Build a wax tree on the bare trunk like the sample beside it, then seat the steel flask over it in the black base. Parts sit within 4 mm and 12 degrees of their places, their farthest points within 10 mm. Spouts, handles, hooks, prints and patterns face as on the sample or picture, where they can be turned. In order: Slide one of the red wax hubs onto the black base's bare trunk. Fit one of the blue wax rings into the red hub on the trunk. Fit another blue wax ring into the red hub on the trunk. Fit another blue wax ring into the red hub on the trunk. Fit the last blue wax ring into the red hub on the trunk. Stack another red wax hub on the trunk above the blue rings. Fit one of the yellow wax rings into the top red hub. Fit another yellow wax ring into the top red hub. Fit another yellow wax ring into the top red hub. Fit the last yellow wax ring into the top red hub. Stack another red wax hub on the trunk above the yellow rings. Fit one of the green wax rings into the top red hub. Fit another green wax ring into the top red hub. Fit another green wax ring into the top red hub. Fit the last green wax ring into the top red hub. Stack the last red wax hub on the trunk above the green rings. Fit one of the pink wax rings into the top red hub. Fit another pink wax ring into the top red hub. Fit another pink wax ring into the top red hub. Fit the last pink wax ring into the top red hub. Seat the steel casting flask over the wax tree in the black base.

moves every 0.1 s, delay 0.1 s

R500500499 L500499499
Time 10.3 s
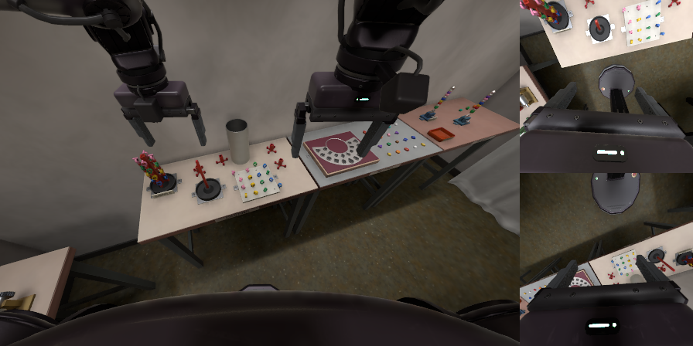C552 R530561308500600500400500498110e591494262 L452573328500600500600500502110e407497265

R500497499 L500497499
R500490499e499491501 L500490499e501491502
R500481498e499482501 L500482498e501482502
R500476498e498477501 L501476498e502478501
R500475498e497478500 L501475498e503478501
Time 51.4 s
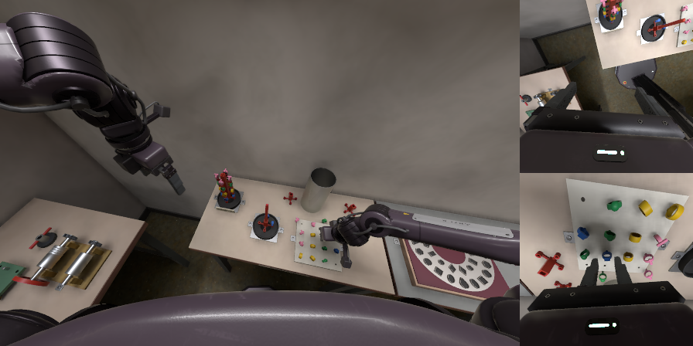C552 R566682311500597526400499501029e624573263 L438596316500600500587500451110e388512262

hold
hold
hold
R499499500
hold
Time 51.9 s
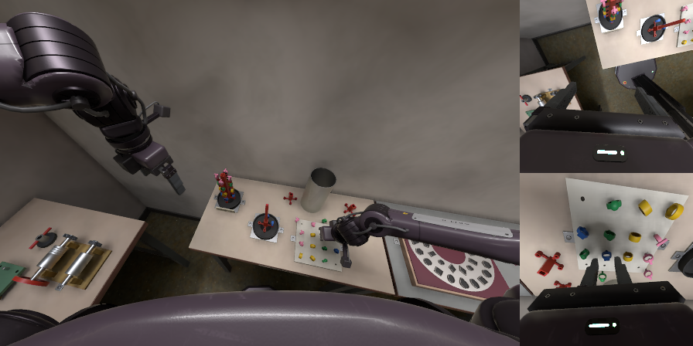C552 R566682311500597526400499500029e624573263 L438596316500600500587500451110e388512262

hold
hold
hold
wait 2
R500504498500501499500
R499508498500503499500
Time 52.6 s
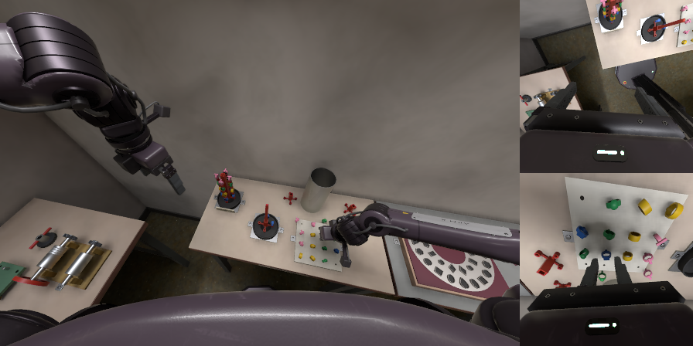C552 R566683311500597526400500501029e624573263 L438596316500600500587500451110e388512262

R499512499
R500514499500502500500
R500514498
R500510498
R500505499
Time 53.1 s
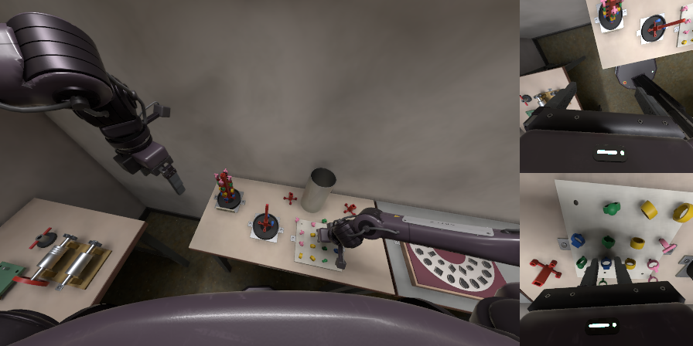C552 R566690311501597526400500504029e622577265 L438596316500600500587500451110e388512262

hold
hold
R500499499500500500492
hold
hold
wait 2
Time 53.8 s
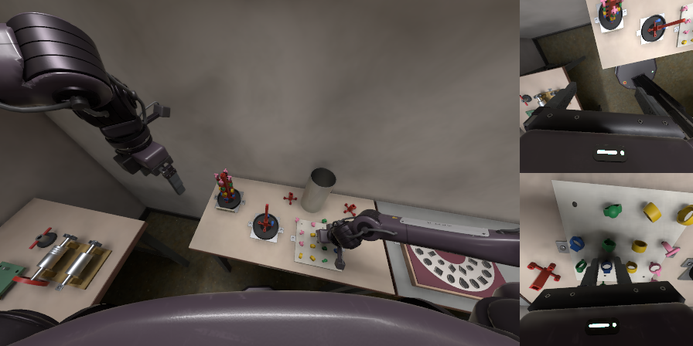C552 R566690311501597525400500504021e622577266 L438596316500600500587500451110e388512262

hold
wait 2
R499492500
R499485500501499500500
R499481498501497500500
R498478497500493500500
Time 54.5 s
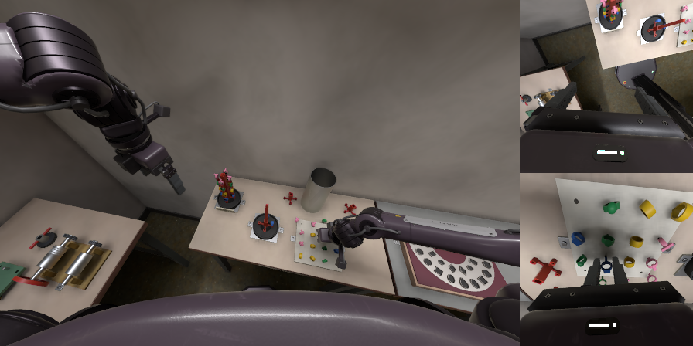C552 R566683311500596526400500501021e623575264 L438596316500600500587500451110e388512262

R493472494501484500500
R487467490502475500500
R481468486502469500500
R477472484502467501500
R475477485502466501500
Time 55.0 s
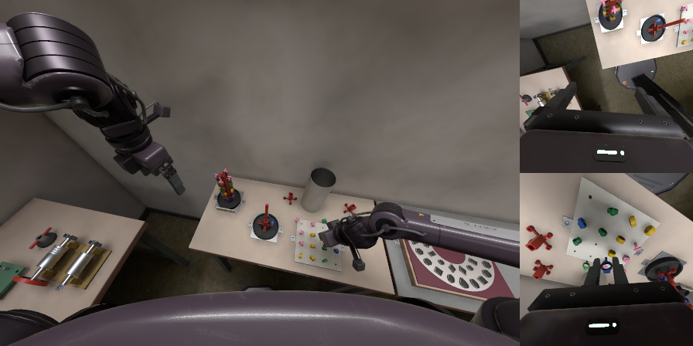C552 R558669306487596526410500456021e627567256 L438596316500600500587500451110e388512262

R474480486502465501500
R474483486501465501500
R474486487501465501500
R473488488501465502500e495500516
R473489488500466502500
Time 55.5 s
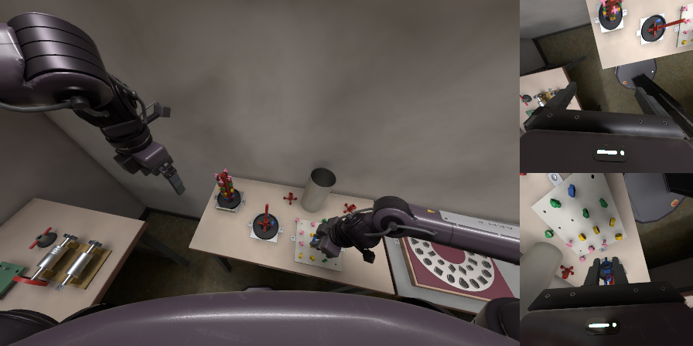C552 R542659298469594513463500407021e627566259 L438596316500600500587500451110e388512262

R473489490500466501500
R473491491500465501500
R473492493500465501500
R473493495500465501500
R472493497500465500500e472503544
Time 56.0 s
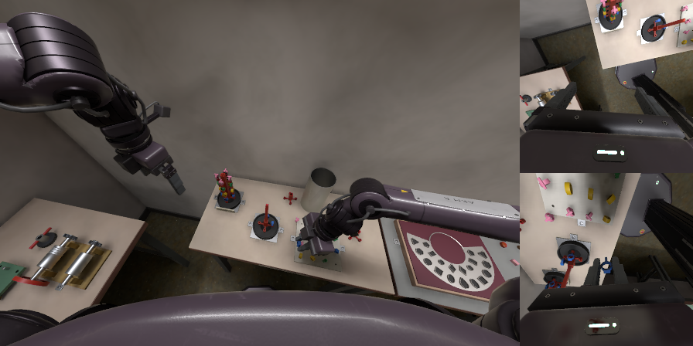C552 R529655294466594493523500403021e619569275 L438596316500600500587500451110e388512262

R473494498500466500500e468500544
R474495499500466500500
R474496501500466500500
R474497503500465499500
R474498505500465499500e448487538
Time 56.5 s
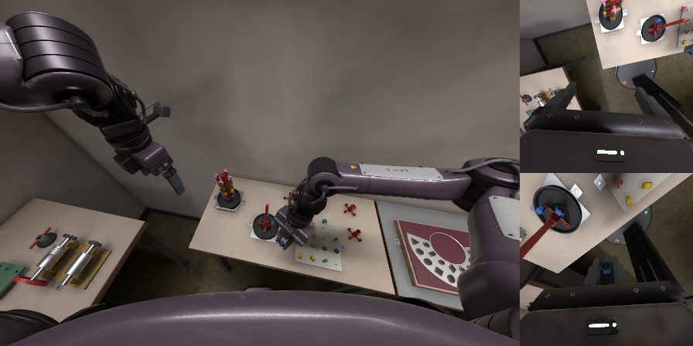C552 R513653295481594472582500443021e598569298 L438596316500600500587500451110e388512261

R474499508500466500500e445478534
R475499511501466500500e441473529
R477500513502465500500e441477522
R477502515502465500500e439479515
R479504517502466500500e439476509
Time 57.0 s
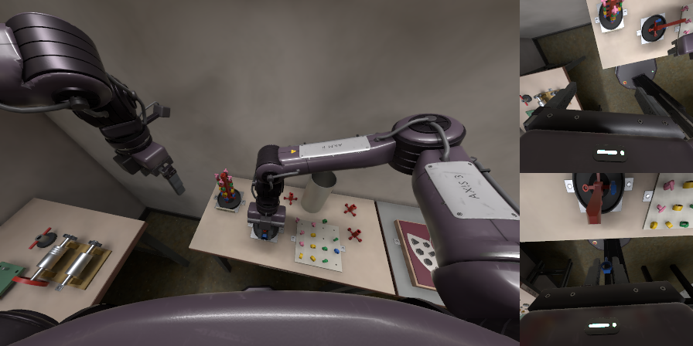C552 R499653303503595468600499506021e567556311 L438596316500600500587500451110e388512261

R481505520502466501500
R483507523502465501500
R485510525502465501500
R490514527503465502500
R494518527502465502500e465508493
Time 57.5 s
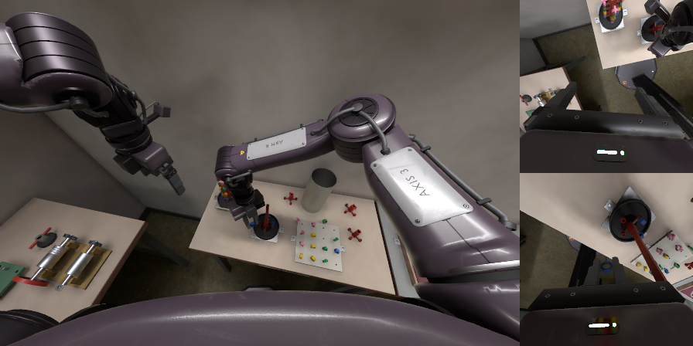C552 R492659315518596477579500561021e539551310 L438596316500600500587500451110e389512261

R501522525502465502500e476516494
R508527521501465502500e488525497
R514529514501469501500e498527499
R518528507501473501500e506523501
R516521502501481501500e509514501
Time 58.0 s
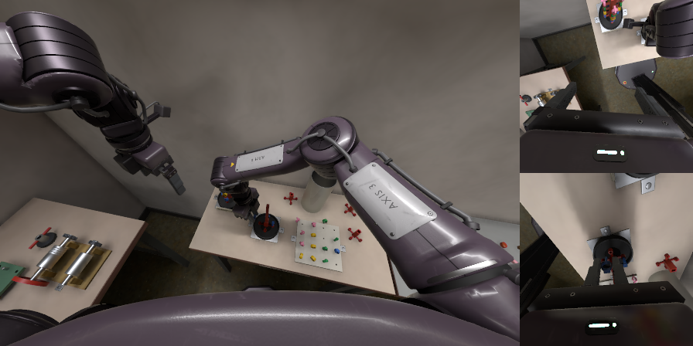C552 R497674326525596493526500596021e534562308 L438596316500600500587500451110e389512261

R511513498500489500500e504510500
R505505498500495500500e501507500
Re500504500
R501499499
hold
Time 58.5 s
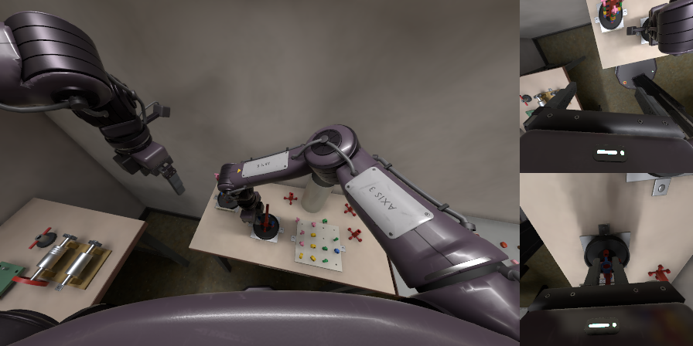C552 R498677326526596495520500598021e536564309 L438596316500600500587500451110e389512261

hold
hold
R502499499
R503499499
hold
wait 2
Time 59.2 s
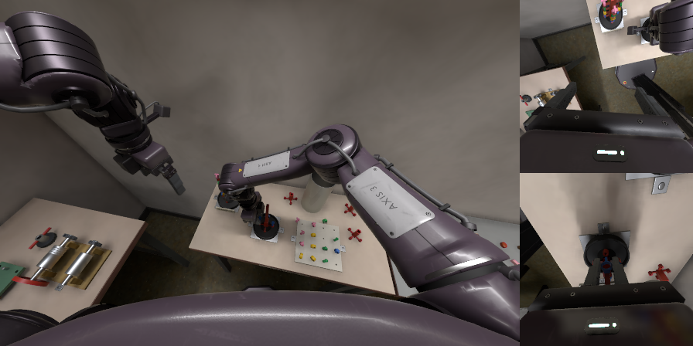C552 R499677326526596495520500598021e536564309 L438596316500600500587500451110e389512261

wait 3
R501503498501500499500
R500507498501500497500
R500507498
R500506498
R501506499
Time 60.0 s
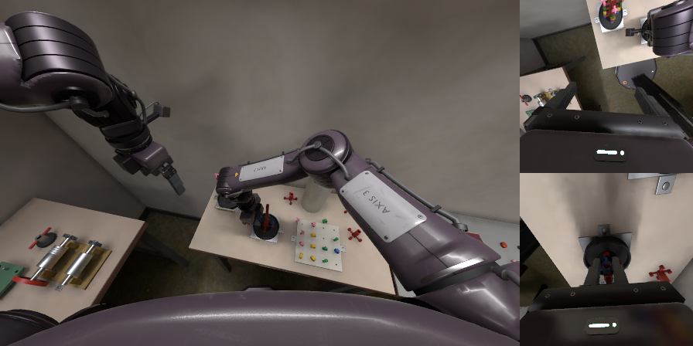C552 R499680325529596496520499598021e533567308 L438596316500600500587500451110e389512261

R502506499
hold
hold
hold
hold
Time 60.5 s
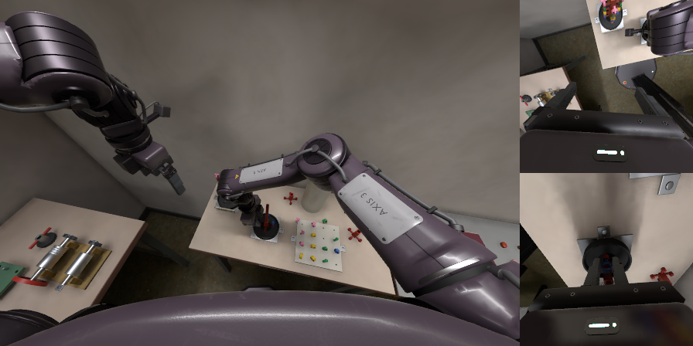C552 R499681325528596496520499598021e533568307 L438596316500600500587500451110e389512261

hold
hold
R500499499
hold
R501500498
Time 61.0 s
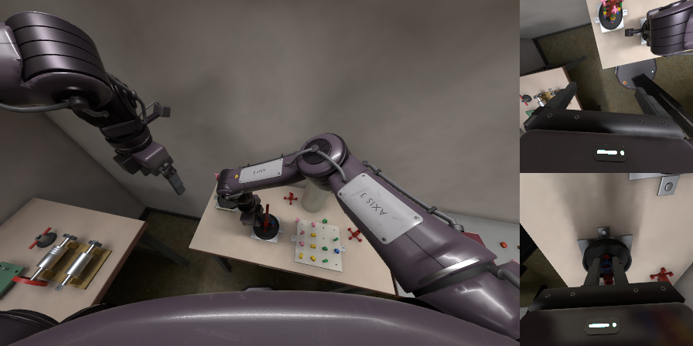C552 R498681325528596496520498598021e532568307 L438596316500600500587500451110e389512261

hold
hold
hold
hold
hold
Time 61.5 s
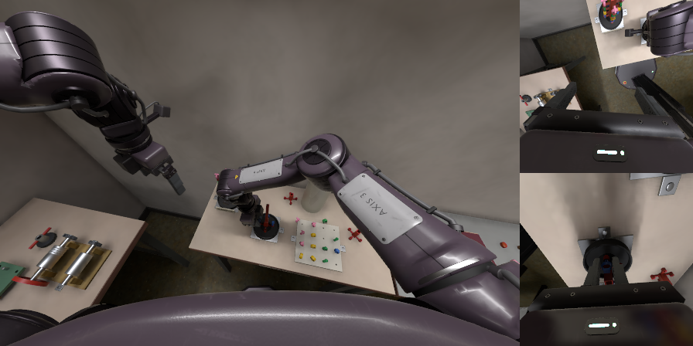C552 R498682325528596496520499598021e532568307 L438596316500600500587500451110e389512261

hold
R501499499500500500512
hold
hold
hold
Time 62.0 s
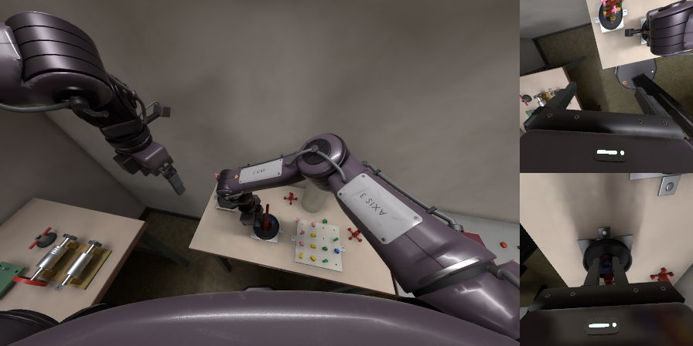C552 R498682325529596496520499598023e532568307 L438596316500600500587500451110e389512261

hold
hold
hold
hold
R499494500
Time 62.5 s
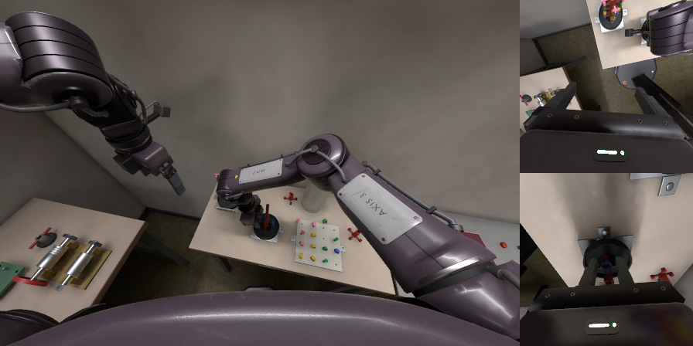C552 R498681325529596496520499598033e532568307 L438596316500600500587500451110e389512261

R496488499500498500500
R494480494499494499500
R494475488497491497500
R500476477496488495500
R509481466496485493496
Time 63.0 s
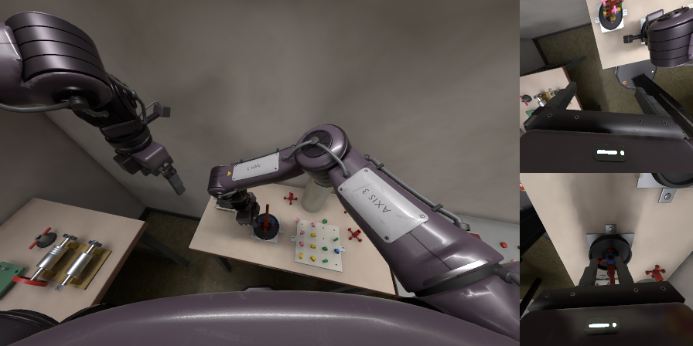C552 R496671320533594496507502600033e530561307 L438596316500600500587500451110e389512261

R521487459496483494500
R531493457496483495500
R540498461496484497500e522497507
R546501467495485500500
R550504474495486502500
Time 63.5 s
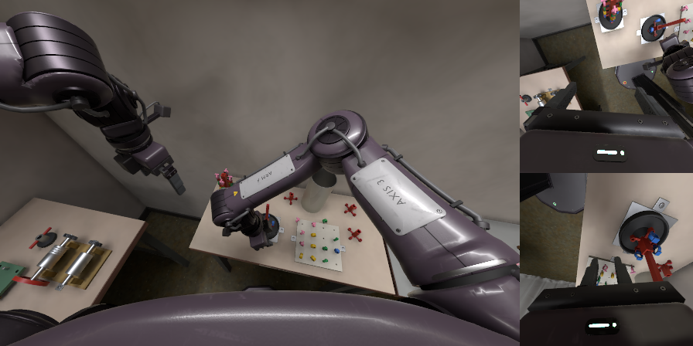C552 R514668300540592501476510597029e540557311 L438596316500600500587500451110e389512262

R551505480495488502500
R553506485495489502500
R554507490495490503500
R555507495495491503500e559501497
R555508499496492503500e572510489
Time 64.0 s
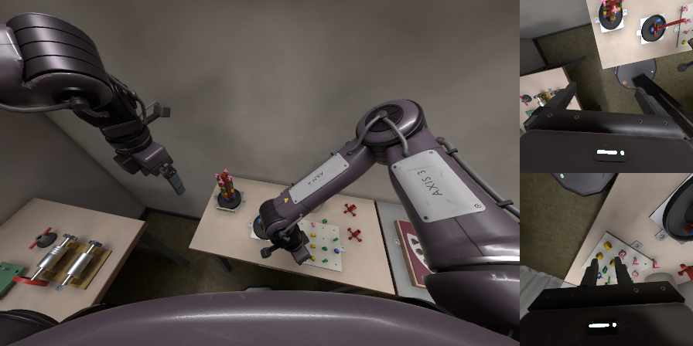C552 R542672293535594501455516588029e566555312 L438596316500600500587500451110e389512261

R556510502496493502500e577515480
R554511505497493501500e573517471
R552512506498494501500e565516464
R546512507498496500500e552513465
R533510506499497499500e535513472
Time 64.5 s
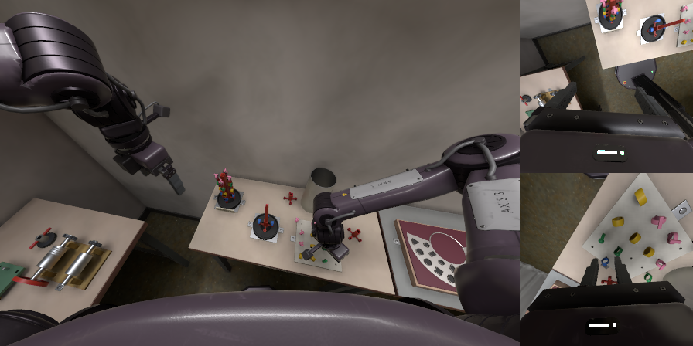C552 R570678296532595499445519581029e602563296 L438596316500600500587500451110e388512261

R519508504e519511482
R508505501e507507492
hold
hold
hold
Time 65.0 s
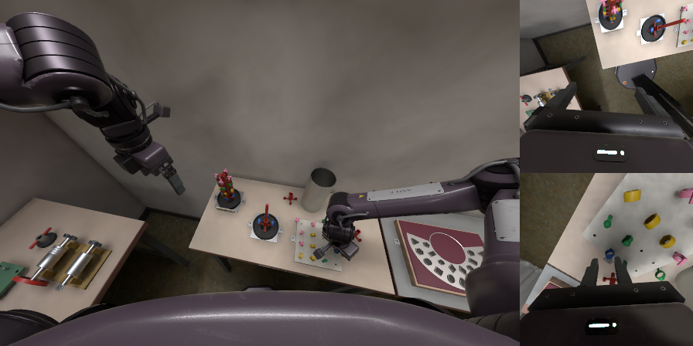C552 R575681297533594500444520580029e608566290 L438596316500600500587500451110e388512261

R500499499
hold
hold
hold
hold
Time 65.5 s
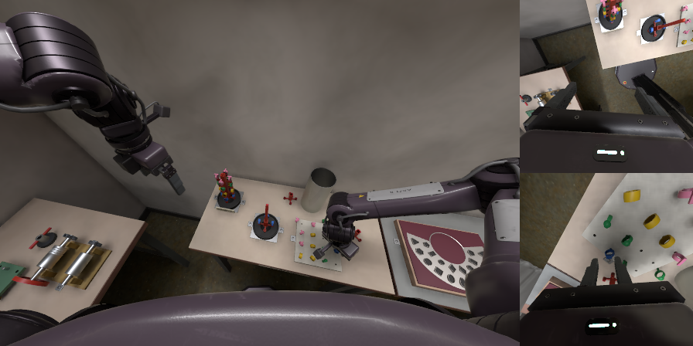C552 R575681297533594500444520581029e607566291 L438596316500600500587500451110e388512261

hold
hold
hold
R499500499
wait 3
R499503499500499500500
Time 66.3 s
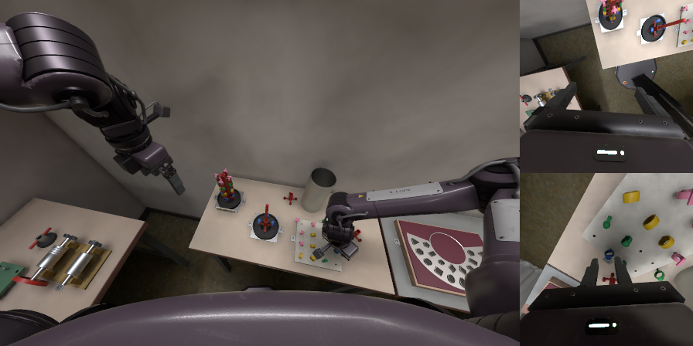C552 R575681297533594500444520581029e607566291 L438596316500600500587500451110e388512261

R498508499500498500500
R498512499500497500500
R499514499e498511500
R499513499e499513498
R500510499e500511497
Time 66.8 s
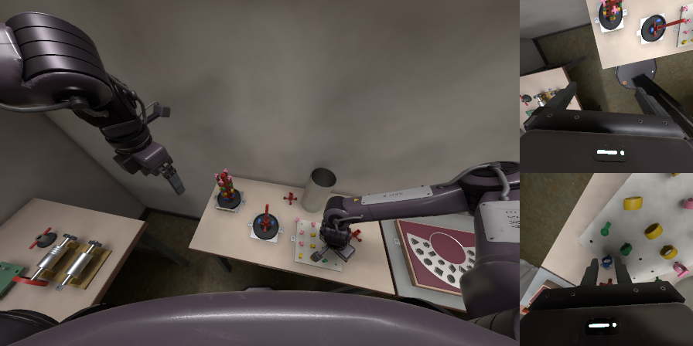C552 R574687297533594500442520579029e606571291 L438596316500600500587500451110e388512261

R500505499
hold
hold
R500500499500500500491
hold
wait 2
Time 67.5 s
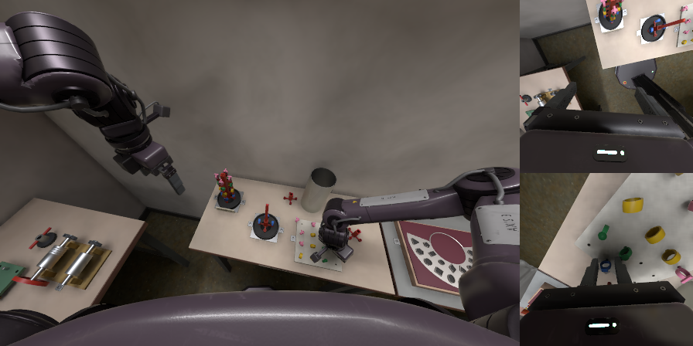C552 R574689297533594500442520579021e606572291 L438596316500600500587500451110e388512261

hold
hold
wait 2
R500493498
R499485498
R495480500500498500500
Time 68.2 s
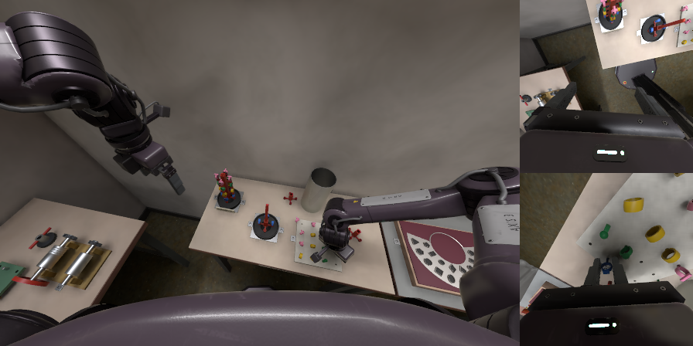C552 R574686297533594500442520579021e607571290 L438596316500600500587500451110e388512261

R488477501500496500500
R474476502500492500500
R461477504500488499500
R452482506500485499500e456493534
R448488507500484500500e444487536
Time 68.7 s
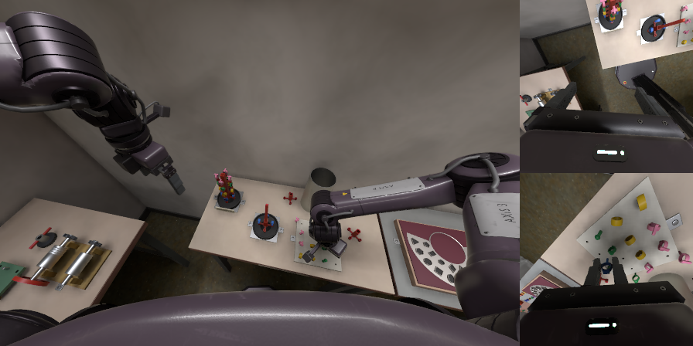C552 R555674300532594508426520564021e595567300 L438596316500600500587500451110e388512261

R447494508500483500500e439488531
R447498509500483500500e437489524
R448500511500484500500e443494516
R448501513500485500500e451501509
R449503514500487501500e452498505
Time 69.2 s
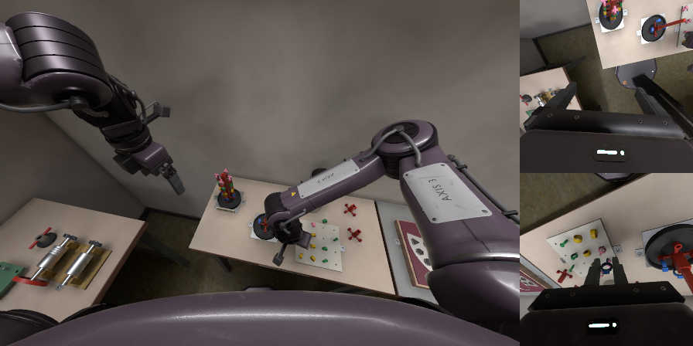C552 R526673306529594516410521539021e564563312 L438596316500600500587500451110e388512261

R451503517500488501500e452493502
R454502519500490501500
R460502518500492501500
R473504514500494500500
R486504510500497500500
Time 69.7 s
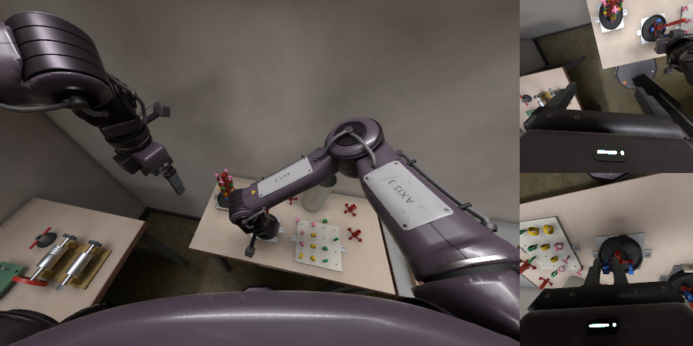C552 R505675315526594520405521525021e544563311 L438596316500600500587500452110e389512261

R495502504
hold
hold
hold
hold
R501499500
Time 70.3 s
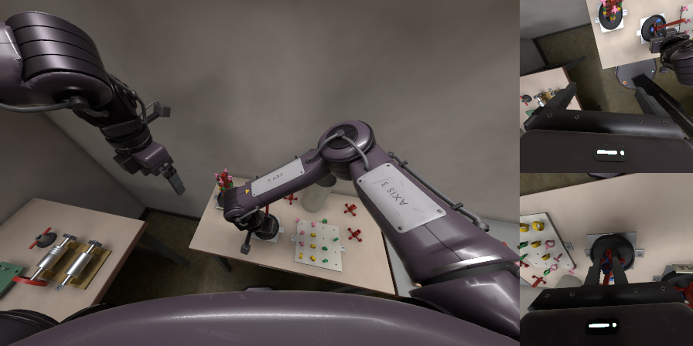C552 R504676316526595520405520525021e542563311 L438596316500600500587500451110e389512261

hold
hold
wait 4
R502500499
hold
hold
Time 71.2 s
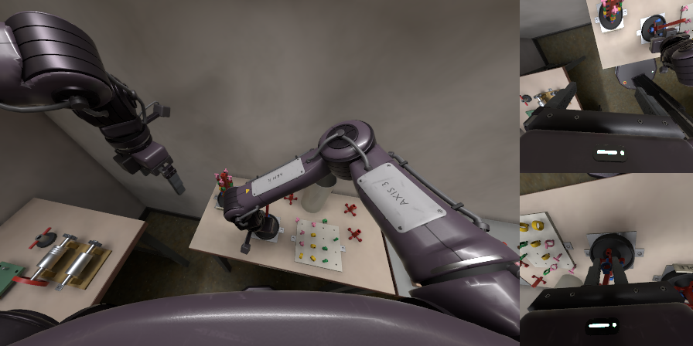C552 R505676316526595520405520525021e543563311 L438596316500600500587500451110e389512261

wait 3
R501499499
hold
hold
R501502498500500503500
R502504498501500505500
R502507498501499506500
R502508498501500507500
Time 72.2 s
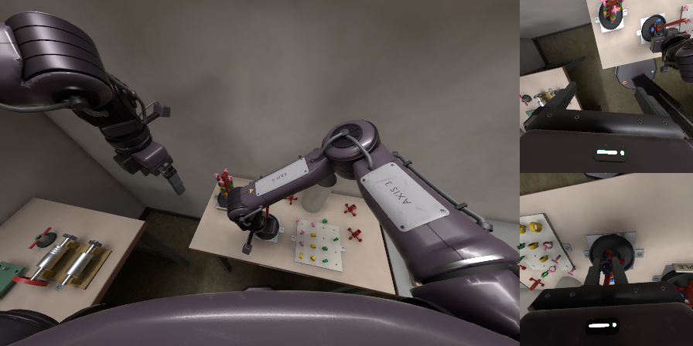C552 R505677316521595521404516525021e547564311 L438596316500600500587500451110e389512261

R501507498501500505500
R501506499
R500505499
R500504499
R501503499
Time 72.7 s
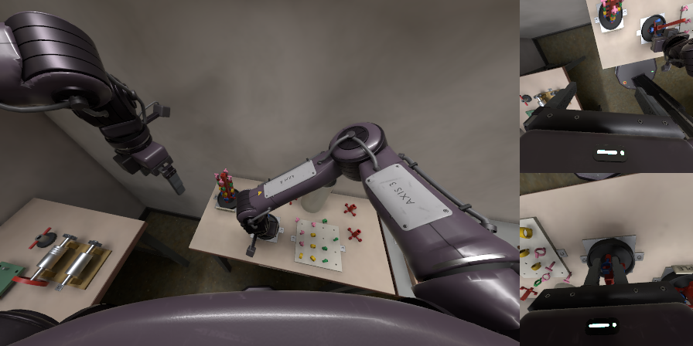C552 R505681316516596522404510525021e548565311 L438596316500600500587500451110e389512261

R501501499
hold
hold
hold
hold
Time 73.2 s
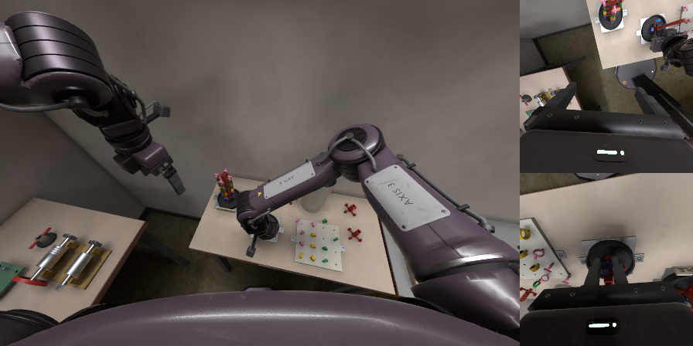C552 R505682316516596522404510525021e548566311 L438596316500600500587500451110e389512261

hold
hold
hold
hold
hold
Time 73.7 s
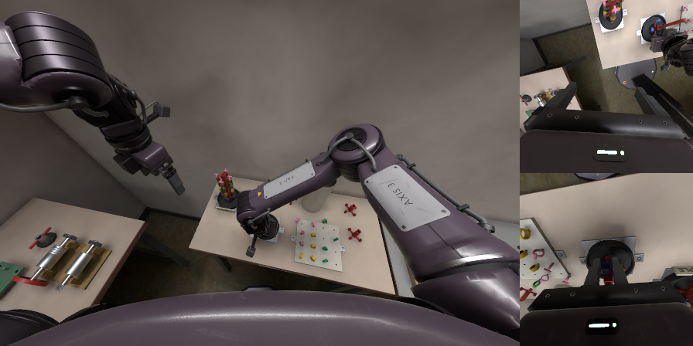C552 R505682316516596522404510525021e548566311 L438596316500600500587500451110e389512261

hold
hold
hold
hold
hold
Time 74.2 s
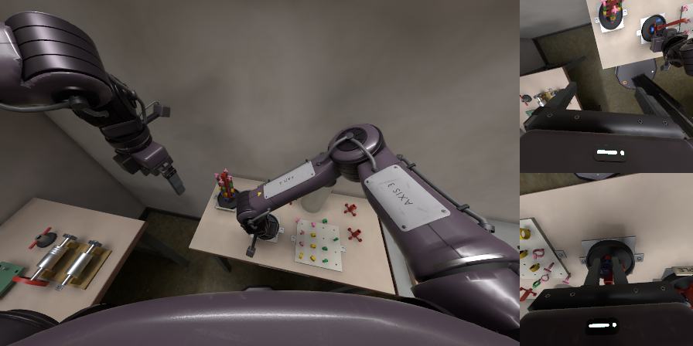C552 R505682316516596522404510525021e548566311 L438596316500600500587500451110e389512261

hold
R501499499500500500512
hold
hold
hold
